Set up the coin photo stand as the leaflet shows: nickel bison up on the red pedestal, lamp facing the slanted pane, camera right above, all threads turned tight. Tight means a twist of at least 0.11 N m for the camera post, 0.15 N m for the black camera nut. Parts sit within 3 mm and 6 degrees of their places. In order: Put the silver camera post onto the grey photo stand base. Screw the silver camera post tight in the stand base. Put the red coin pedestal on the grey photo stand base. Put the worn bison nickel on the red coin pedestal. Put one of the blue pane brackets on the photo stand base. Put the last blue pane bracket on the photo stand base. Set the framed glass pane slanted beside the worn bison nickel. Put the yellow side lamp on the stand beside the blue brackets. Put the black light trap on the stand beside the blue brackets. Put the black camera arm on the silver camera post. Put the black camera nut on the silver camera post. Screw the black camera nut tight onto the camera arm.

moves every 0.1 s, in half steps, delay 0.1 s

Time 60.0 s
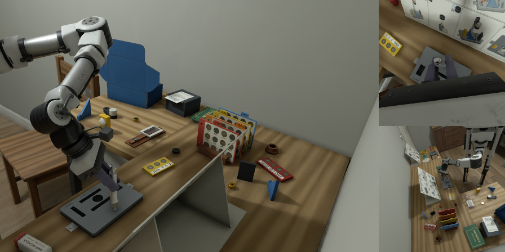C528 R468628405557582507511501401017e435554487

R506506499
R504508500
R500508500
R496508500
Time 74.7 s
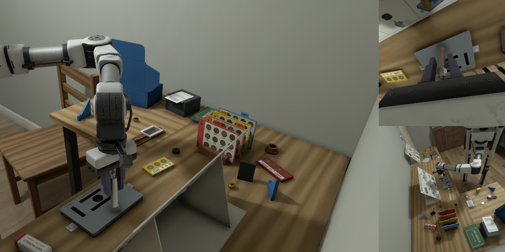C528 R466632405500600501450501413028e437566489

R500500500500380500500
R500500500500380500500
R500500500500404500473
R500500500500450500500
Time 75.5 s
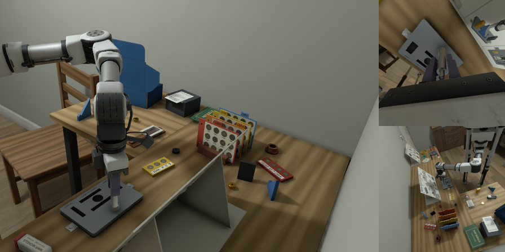C528 R466632405500600501545501411018e436563489

hold
hold
R500500500500526500500
R500500500500574500500e502514501
R500500500500608500500
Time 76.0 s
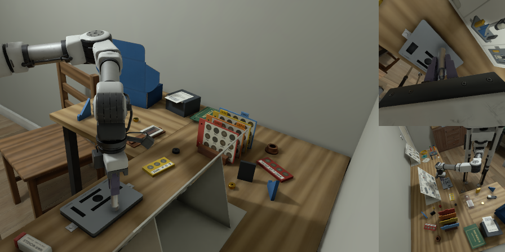C528 R466632405500600501532501405018e436564489

R500500500500620500500
R500500500500622500500
R500500500500622500500
R500500500500622500500
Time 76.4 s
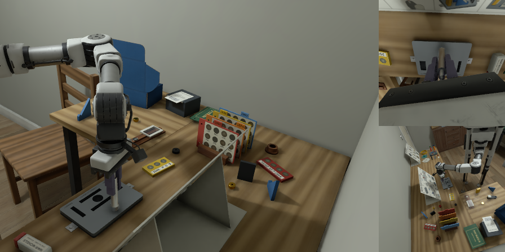C528 R466632405500600501449501414017e437567489

R500500500500622500500
R500500500500622500500
R500500500500622500500
R500500500500622500500
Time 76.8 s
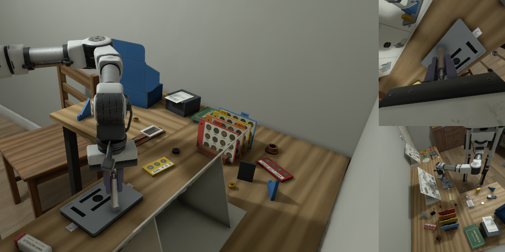C528 R466632405500600501403500474017e437568489

R500500500500622500500
R500500500500622500500e501512498
R500500500500622500500
R500500500500622500500
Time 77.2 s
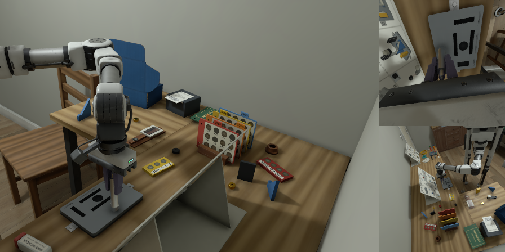C528 R466632405500600501419499558017e437570490

R500500500501622498500
R500500500501622498500
R500500500500622500500
R500500500500622500500
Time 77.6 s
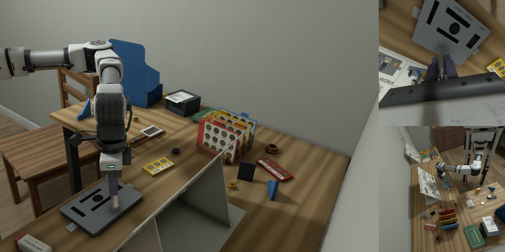C528 R466632405500600501493499600018e437571490

R500500500501622498500
R500500500501596498500
R500500500500548500500
hold
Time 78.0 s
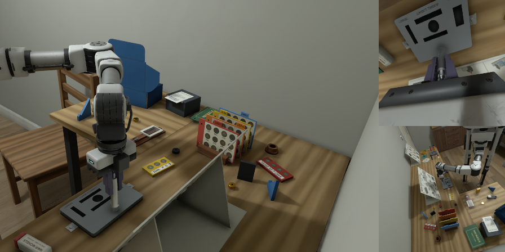C528 R466632405500600501568499573017e437572490

hold
R500500500500500500510
hold
hold
hold
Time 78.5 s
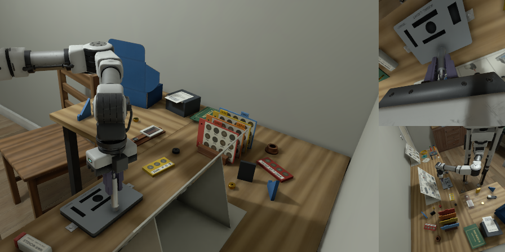C528 R466632405500600501572499569027e437572490

hold
hold
R500500500500492500500
R500500500500452500500
R500500500500406500500e501502498
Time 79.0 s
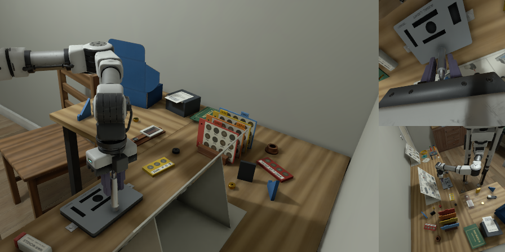C528 R466632405500600501571499570027e437572490

R500500500500382500500
R500500500500378500500
R500500500500378500500
R500500500500380500500
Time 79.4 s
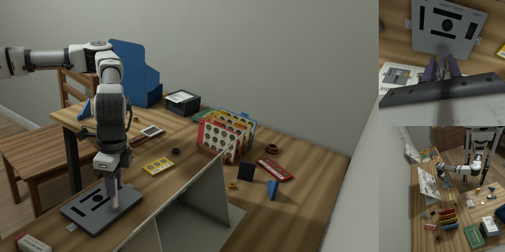C528 R466632405500600501492499600027e437571490

R500500500500380500500
R500500500500378500500
R500498500498378499500
R500500500498378499500e499498502
